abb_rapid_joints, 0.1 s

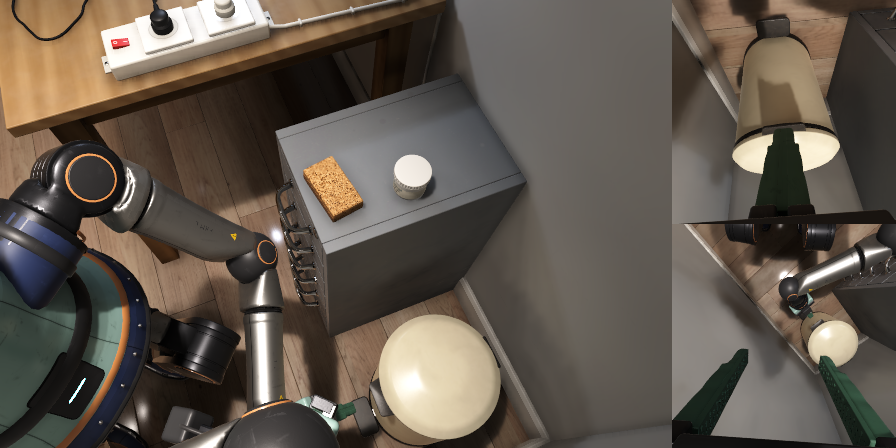R joints 132 -17 -125 29 -31 106 -139, 472 40 897, 0 0 -100, 0 100 0, 80. L joints 40 15 -74 81 7 -96 107, 481 156 406, 41 47 -78, -72 69 3, 0. Torso joints 26. Camera 501 50 1443, -17 40 -90, 92 40 0
T_ROB_R: MoveAbsJ [131.9,-17.1,-124.8,28.7,-31.3,106.2,-138.6], vmax, fine, tool0;
T_ROB_R: g_MoveTo 80.0;
T_ROB_L: MoveAbsJ [40.5,15.2,-73.9,80.7,7.3,-96.3,107.3], vmax, fine, tool0;
T_ROB_L: g_MoveTo 0.0;
Set_torso [26.4];

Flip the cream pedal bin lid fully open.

T_ROB_R: MoveAbsJ [131.8,-17.2,-124.8,28.5,-31.4,106.3,-138.7], vmax, fine, tool0;
T_ROB_L: MoveAbsJ [40.1,15.0,-73.9,77.9,6.9,-93.6,107.2], vmax, fine, tool0;
T_ROB_L: g_MoveTo 0.4;
